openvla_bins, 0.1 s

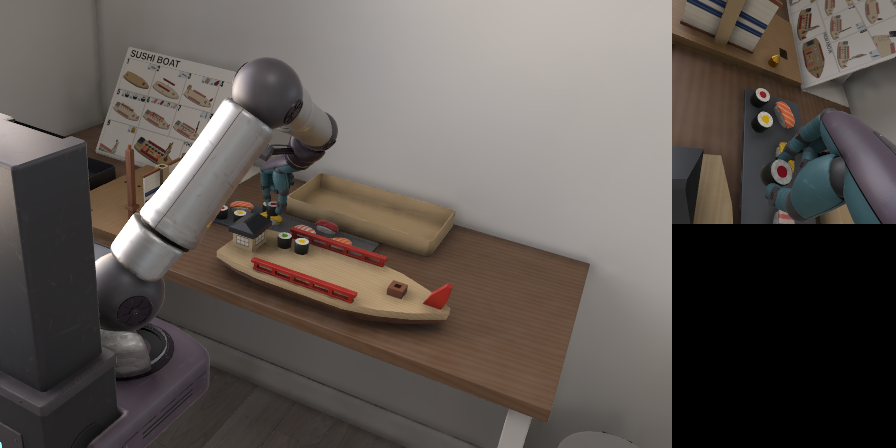R -136 -42 1442, -10 88 46, -61 -42 67, 13, tips 14 27 124, 15 65 126, 6 44 70, -9 41 61, -21 39 56. Base. Camera 721, 10 -88 -46

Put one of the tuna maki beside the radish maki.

139 133 114 127 137 133 0 128 128 128 128 128 128 128 128 128 128 128 128 128 128 128 128 128 128
